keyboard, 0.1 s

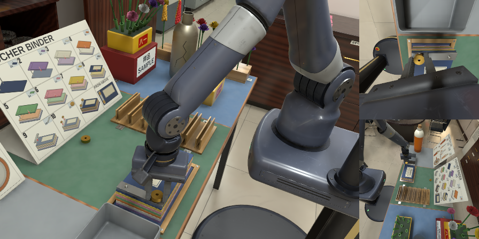R 10 537 458, 0 100 1, -99 0 10, 27. Base. Camera 621, 7 58 81, 99 -11 0

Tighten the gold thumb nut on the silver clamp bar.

> w1 e12 x27
